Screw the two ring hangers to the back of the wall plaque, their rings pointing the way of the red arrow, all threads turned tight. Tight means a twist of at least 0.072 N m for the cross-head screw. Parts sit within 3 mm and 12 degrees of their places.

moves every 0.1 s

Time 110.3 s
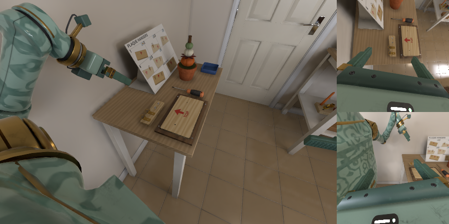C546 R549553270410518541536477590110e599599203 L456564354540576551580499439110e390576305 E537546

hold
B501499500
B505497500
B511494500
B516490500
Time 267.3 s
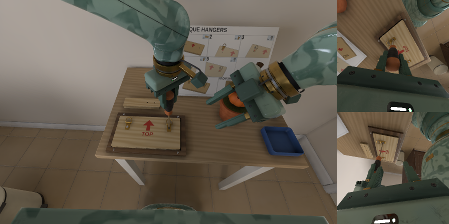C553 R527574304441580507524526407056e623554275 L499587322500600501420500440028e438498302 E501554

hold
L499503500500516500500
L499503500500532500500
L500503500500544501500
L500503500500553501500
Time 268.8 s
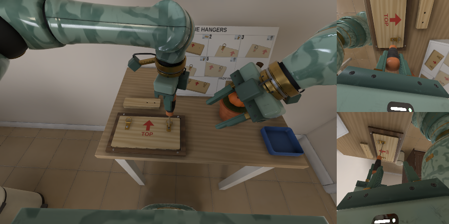C553 R527574304441580507524526407056e622554275 L500587321500600500541500591028e428526311 E501554

L498504499500559501500
L497504499500559501500
L497504499500559501500
L497504500500558501500
L497504500500558501500e501527500
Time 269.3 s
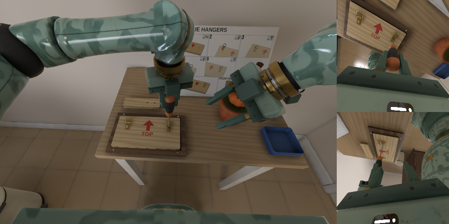C553 R527574304441580507524526407056e623554275 L499587320500600500600500508028e427537312 E501554

L497504500500559501500e502529500
L497504500500559501500e503527499
L497504500500558501500e504525498
L498504500500549501500e504521498
L498504500500539501500e504517498
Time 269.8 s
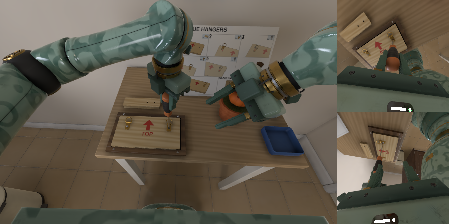C553 R527574304441580507524526407056e623554275 L499587321500600501562501422028e429549312 E501554

L499500501499523501500
L500496500499507501500
L499495499500487500500
L500497499500471500500
L501499499500457500500
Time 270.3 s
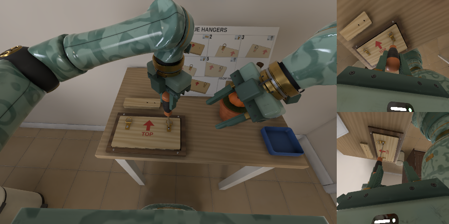C553 R527574304441580507524526407056e623554275 L499586320500600500574500433028e429547312 E501554

L501499500500447499500e496481501
L501498499501443499500
L500499500500443499500
L501499501500443499500
L501499501500443499500
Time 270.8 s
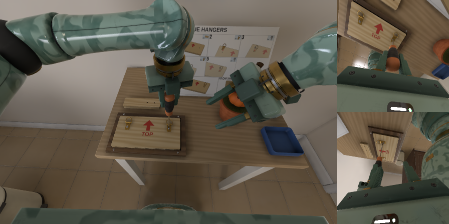C553 R527574304441580507524526407056e623554275 L499586321500600500595500531028e427536312 E501554

L501498499501442499500e502480499
L501498500500442499500
L501499500500443499500
L501499501500443499500
L500499501500443499500
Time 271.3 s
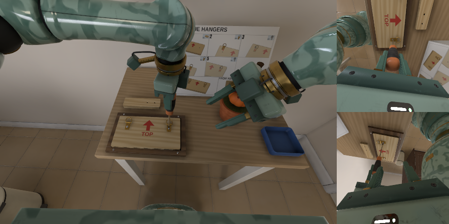C553 R527574304441580507524526407056e623554275 L500586321500600500518500598028e428524311 E501554

L500499501500442499500
L499499501500443499500
L499499501500443499500
L499498500500442499500
L499498500500442499500
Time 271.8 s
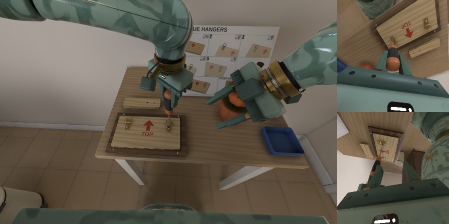C553 R527574304441580507524526407056e623554275 L500586322500600500422500562028e431512308 E501554

L499499500500442499500
L499499500500443499500
L498499500500442499500
L499499499500445499500
L498499499500452499500e506487493
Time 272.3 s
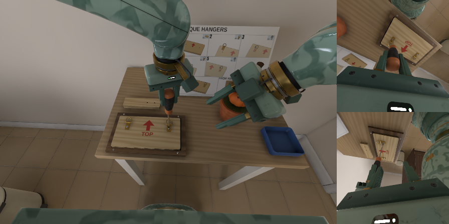C553 R527574304441580507524526407056e623554275 L499586322500600500407500464028e436500303 E501554

L498499499500462499500
L499504499500478499500
L500507499
L500506499500499500500
hold
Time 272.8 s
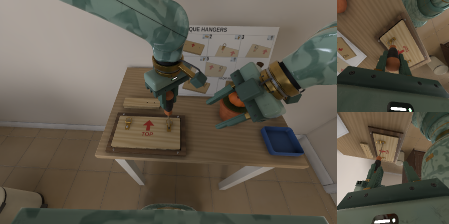C553 R527574304441580507524526407056e623554275 L499587322500600501420501440028e437498302 E501554

hold
L500503500500515501500
L500503500500531501500
L500503500500545501500
L500503501499554501500
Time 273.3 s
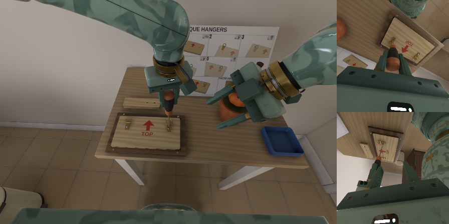C553 R527574304441580507524526407056e623554275 L499587322500600501401500485028e435502304 E501554

L500503501499558501500
L500503500500559501500
L500503499500559501500
L501503499500559502500
L501504499500559502500
